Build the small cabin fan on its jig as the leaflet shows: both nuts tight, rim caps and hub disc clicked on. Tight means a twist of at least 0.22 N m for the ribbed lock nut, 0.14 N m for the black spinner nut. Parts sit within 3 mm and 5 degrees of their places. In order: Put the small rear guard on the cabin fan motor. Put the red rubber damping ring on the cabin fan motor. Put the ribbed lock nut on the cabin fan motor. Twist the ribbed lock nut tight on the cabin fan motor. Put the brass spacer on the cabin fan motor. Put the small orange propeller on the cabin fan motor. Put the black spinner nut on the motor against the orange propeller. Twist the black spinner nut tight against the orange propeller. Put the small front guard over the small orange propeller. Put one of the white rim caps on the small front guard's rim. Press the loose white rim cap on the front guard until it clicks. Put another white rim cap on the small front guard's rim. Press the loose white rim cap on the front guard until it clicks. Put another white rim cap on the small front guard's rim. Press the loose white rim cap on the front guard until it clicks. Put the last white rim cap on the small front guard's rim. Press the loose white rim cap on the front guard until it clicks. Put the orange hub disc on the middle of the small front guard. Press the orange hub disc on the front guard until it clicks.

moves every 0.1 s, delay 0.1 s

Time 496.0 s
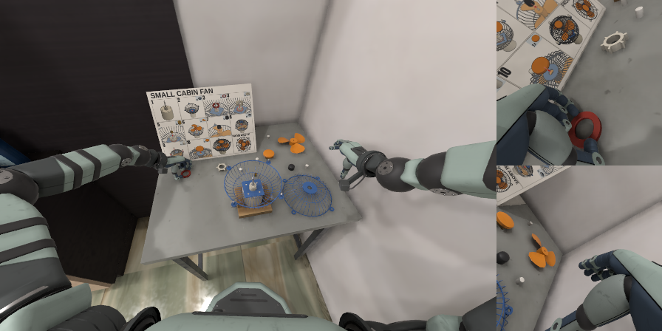C549 R572596340507592539486462592080t513490603i518589604m503589605r489590602e573506257 L433637361526596486453500412022t514486591i514438591m505464557r492466552e394559286

Lm500500497r500500498
hold
Lt500490497m500500498r500500498
hold
Lm500499498r500499498
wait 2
L501489499
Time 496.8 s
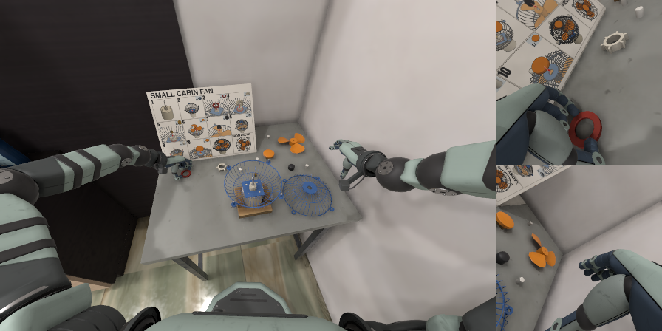C549 R572596340507592539486462592080t513490603i518589604m503589605r489590602e573506257 L433637361526596486453500412023t514486591i514438591m505463553r492465548e394559286

L503478498500501500500r500499499
L512467496500503500500
L522461494500506500500
L532457493500509500500
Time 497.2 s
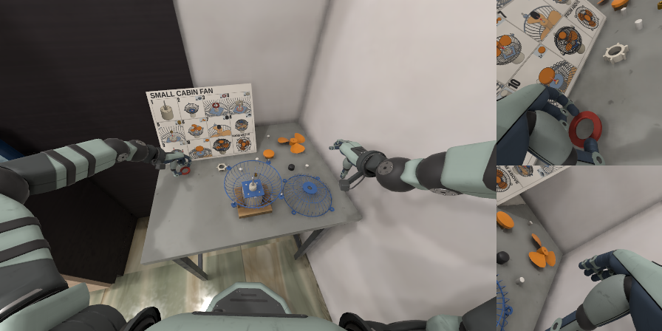C549 R572596340507592539486462592080t513490603i518589604m503589605r489590602e573506256 L435629360526596486452500413023t514486591i514438592m505463553r492464547e394554284

L538458491500511500500
L541460490500512500500
L542460490500512500500
L543463487500512500500
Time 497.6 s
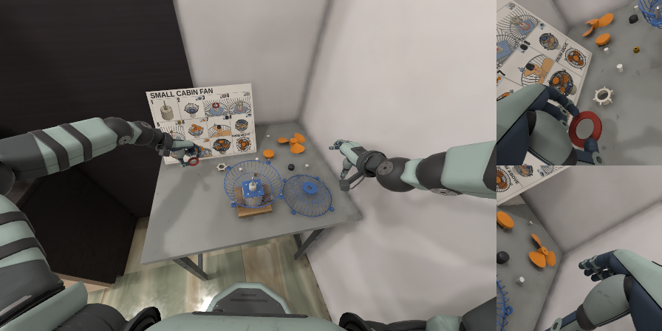C549 R572596340507592539486462592080t513490603i518589604m503589605r489590602e573506256 L452610356523596482437500422023t514485591i514438592m505463553r492464547e400542284

L545466483500512500500
L546472478500513500500e516488505
L547477475500514499500
L547485470499515499500
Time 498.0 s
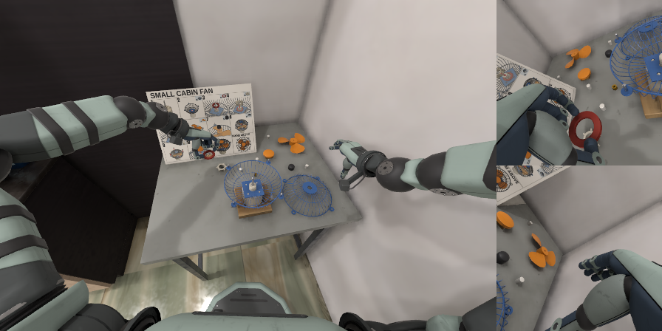C549 R572596340507592539486462592080t513490603i518589604m503589605r489590602e572506256 L468597350519596479426500433023t514485591i514438592m505463553r492464547e405537285

L547489468499515500500
L546492468500514500500
L543495469500512499500
L537500473500509499500
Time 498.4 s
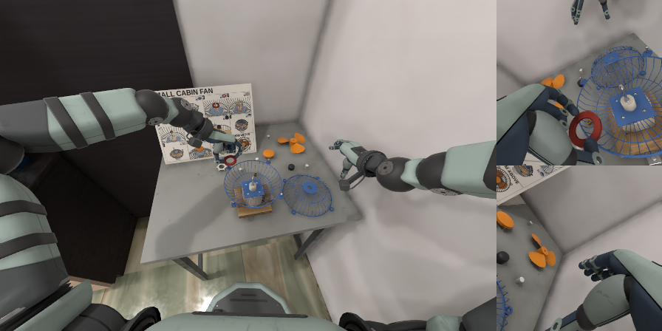C549 R572596340507592539486462592080t513490603i518589604m503589605r489590602e572506256 L487593338514596474413499451023t514485591i514438592m505463553r492464547e413533287

L530505478500506499500
L523509485
L516510490
L508506495
